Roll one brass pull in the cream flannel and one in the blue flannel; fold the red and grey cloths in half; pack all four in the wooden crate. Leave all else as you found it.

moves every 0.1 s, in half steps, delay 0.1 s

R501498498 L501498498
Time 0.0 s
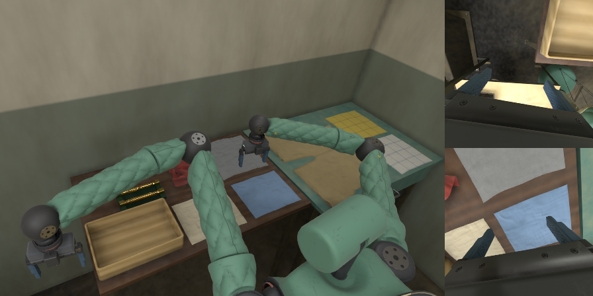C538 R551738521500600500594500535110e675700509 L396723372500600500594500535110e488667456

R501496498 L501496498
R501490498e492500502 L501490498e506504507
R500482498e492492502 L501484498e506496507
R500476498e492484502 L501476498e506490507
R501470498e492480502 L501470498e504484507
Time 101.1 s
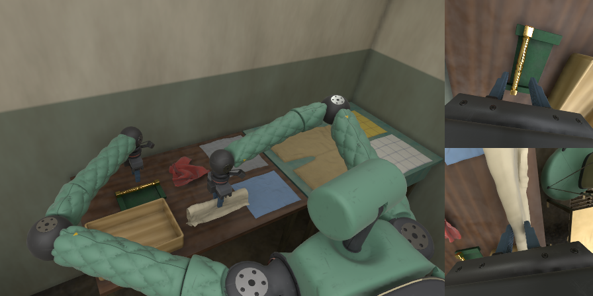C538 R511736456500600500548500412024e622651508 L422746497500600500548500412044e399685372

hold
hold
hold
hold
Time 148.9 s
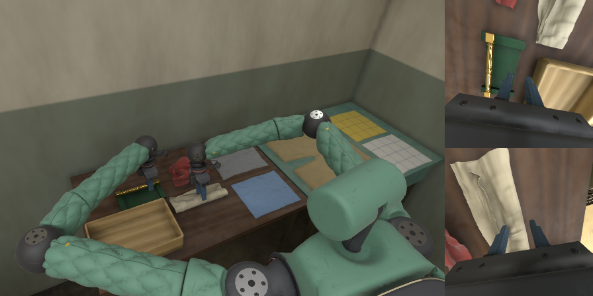C538 R494760486512597478547475415044e609670508 L439745482500600500548500412026e397685363

R503506497
R503514495
R505520495
R505518497502500501500
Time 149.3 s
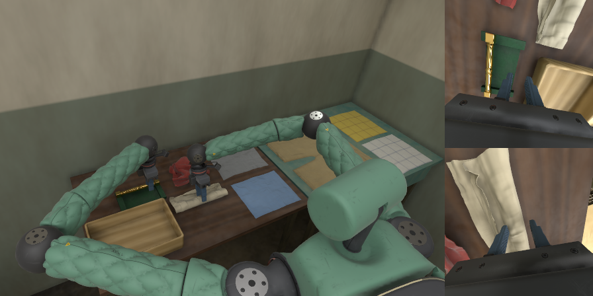C538 R494762486512597478547475415044e609671509 L439745482500600500548500412026e397685363

R505518497
R503516497502500501485
R501512498
R500506500500500500471
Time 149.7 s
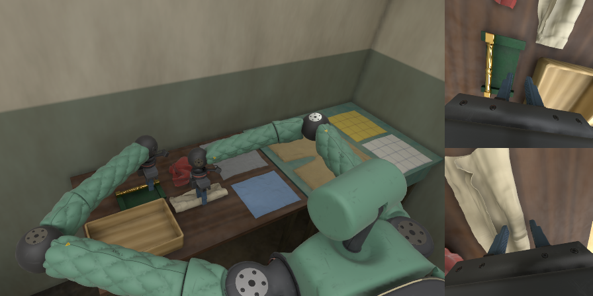C538 R495767485512597479547476415044e609673509 L439745482500600500548500412026e397685363

R500500502
R500498502
hold
hold
hold
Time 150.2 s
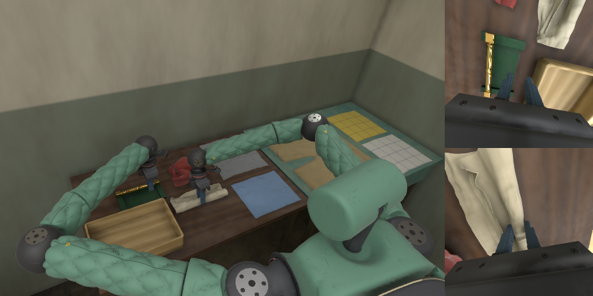C538 R495767486512597479547475415024e608674509 L439745482500600500548500412026e397685363

R502494500
R502490500502500501500
R501488498512500507500e495484497
R503488497524500515500
R505488495531500517500
R505490495531500519500 L503494497
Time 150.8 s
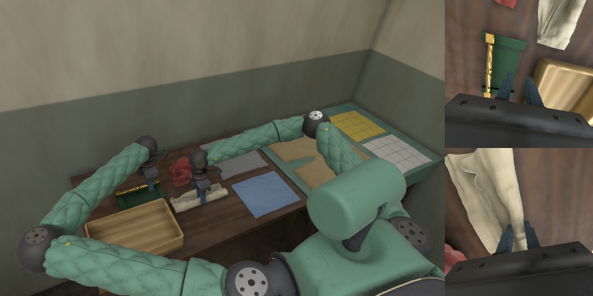C538 R495767486507599487548485413024e610669508 L439745482500600500548500412026e397685363

R503490497531500517500
R504492499531500517500
R501492498531500517500
R503492497531500517500
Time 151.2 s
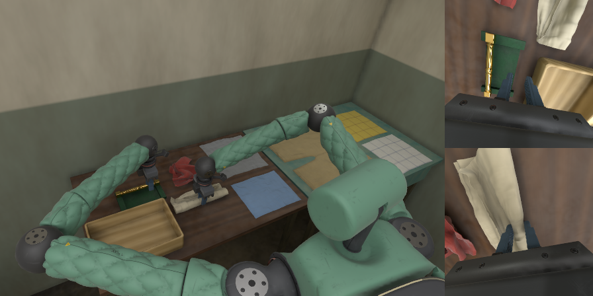C538 R495766485495599510548511413024e611660507 L439744482500600500548500412026e397685363

R503492497531500517500e483474490
R505494497531500517500e479480489
R503496495531500517500
R503496495529500516500
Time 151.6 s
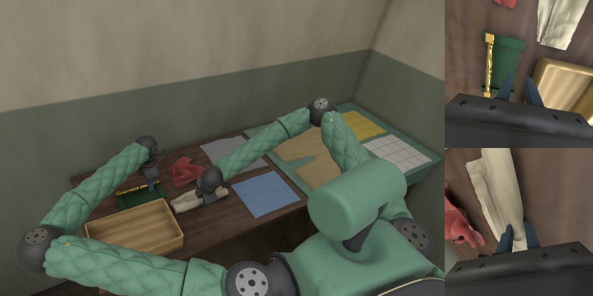C538 R495766485483593532545536418024e609653505 L439744482500600500548500412026e397685363

R503496497519500510500
hold
hold
hold
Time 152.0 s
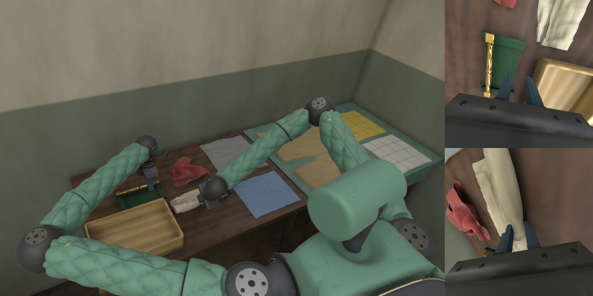C538 R495766484476586544542550424024e607652505 L439744482500600500548500412026e397685363

R503498497500500500510
R503498497500500500504
hold
R503498497
R503498497
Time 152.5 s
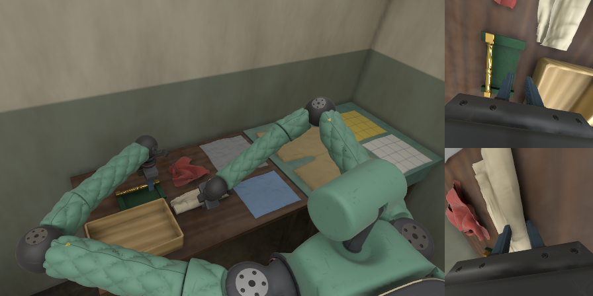C538 R495766484476586544542550424029e607652505 L439744482500600500548500412026e397685363

R503498497500500500497
hold
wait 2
R503498497500500500506
R504498493
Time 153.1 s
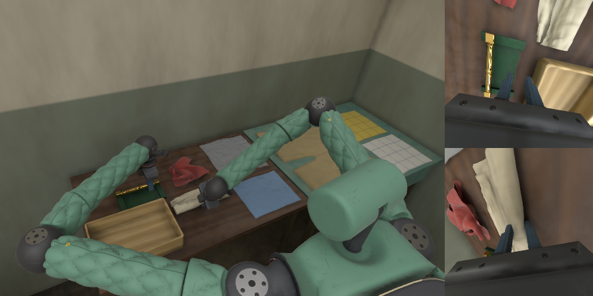C538 R495766484476586544542550424026e607652505 L439745482500600500548500412026e397685363

R508496490500500500511
R509494485498500499500
R511494485493500496505
R509492485486500493500e500500500
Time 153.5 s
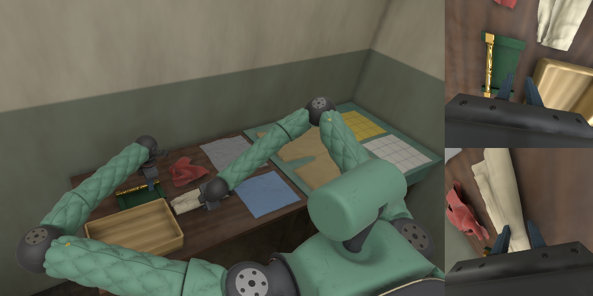C538 R496766482476587544542550424037e607652505 L439745482500600500548500412026e397685363

R509492487481500490500
R506492492
R505496495
R503498497
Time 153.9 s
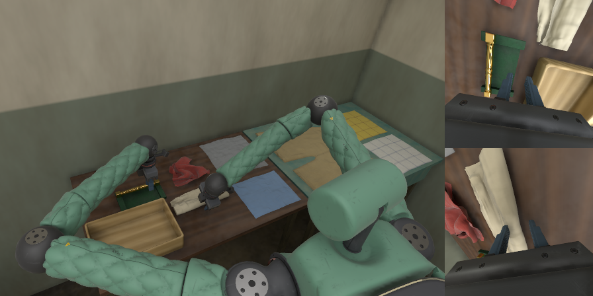C538 R498765480481592535544540420042e609651505 L439744482500600500548500412026e397685363

hold
R504494499498500499500 L504496499
R505474495491500496500 L511498501
R507456496485500491494 L522502505
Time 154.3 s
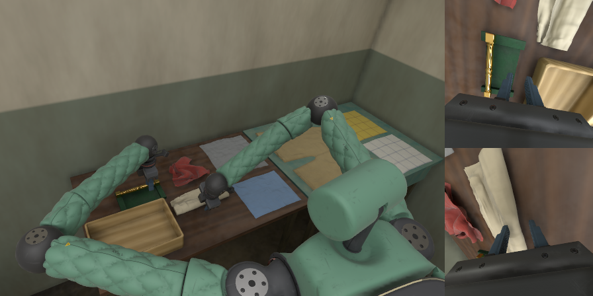C538 R498764480481592534545539419042e610650505 L439745482500600500548500412026e397685363

R510458514479500489500 L531506509
R513474538476500487491 L539508509
R518488564476500487500 L552516512
R521492575476500487500 L565522513
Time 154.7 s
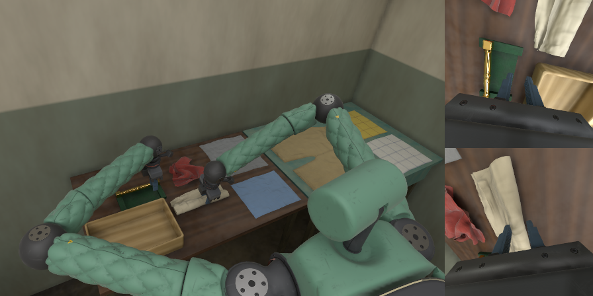C538 R499758483488597522547525415033e615650506 L444746483500600500548500412026e398686366

R520496571481500490500e522534513 L570530509e512512550
R518500564486500493496 L574532507
R513506554490500494500 L563534503
R513512552490500494500 L556538503
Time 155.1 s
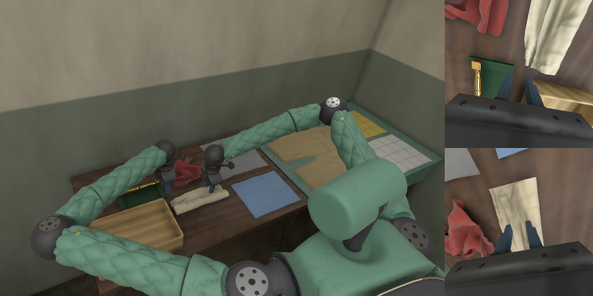C538 R503758498495600508548509413029e622654508 L458752486500600500548500412026e400687374

R511518547492500494500 L541542500
R513520544493500496500 L536542497
R509512527495500497500 L522526497
R506502509
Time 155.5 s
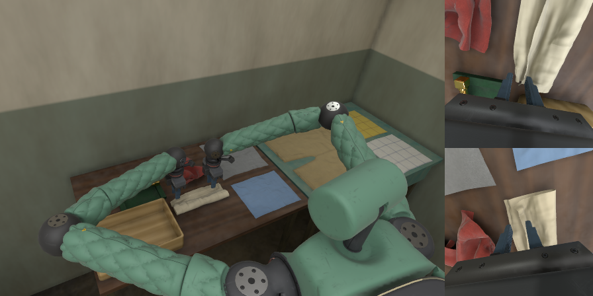C538 R505762508499600502548502413029e624660510 L467761486500600500548500412026e401692379

hold
hold
L502496500
hold
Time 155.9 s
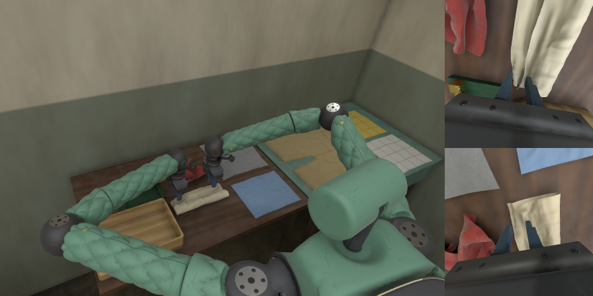C538 R505762509500600501548501412029e624661510 L468763486500600500548500412026e401692380

L502498501
hold
hold
hold
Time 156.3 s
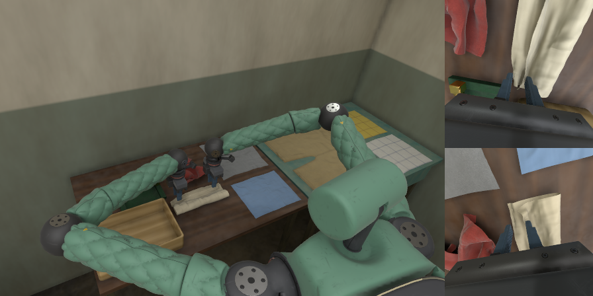C538 R505762509500600501548501412029e624661510 L468763486500600500548500412026e402692380

R518492471493500496504
R534486446486500493510
R542486436481500490500e511510503
R538488443481500490506e505512503
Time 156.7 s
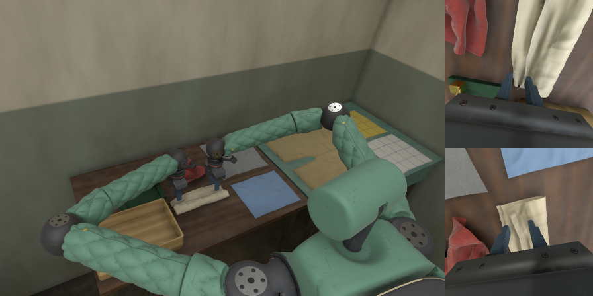C538 R509761503503600495548494413039e626661510 L468763486500600500548500412026e402692380

R530492454481500490500e497518503
R522496466483500490500
R515500478488500493500
R507504488493500498500
